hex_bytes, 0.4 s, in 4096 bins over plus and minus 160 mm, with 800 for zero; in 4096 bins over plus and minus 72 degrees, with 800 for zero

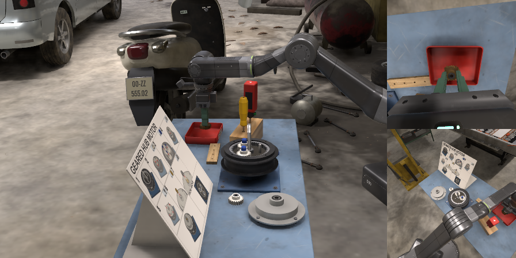R 11 738 1869, 0 100 0, 13 0 99, 22. Base. Camera 806, -2 38 92, 100 4 0

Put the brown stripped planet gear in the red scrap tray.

7F68078F6800800800FF3800800800
